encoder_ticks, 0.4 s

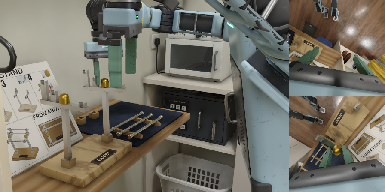R joints 103 32 -85 97 94 -96 124, 465 -139 233, -3 2 -100, 86 51 -2, 33. L joints 140 51 -106 127 -62 88 -108, 321 206 335, 0 0 -100, 0 100 0, 110. Torso joints 504. Base. Camera 181 787 462, 16 -95 -28, -98 -17 2
3216,2417,1082,3149,3119,959,3459,33,3640,2624,846,3490,1348,3052,824,110,504,0,0,2048

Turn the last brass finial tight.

3239,2409,1118,3135,3139,912,3065,33,3642,2624,847,3490,1349,3052,824,110,504,0,0,2048
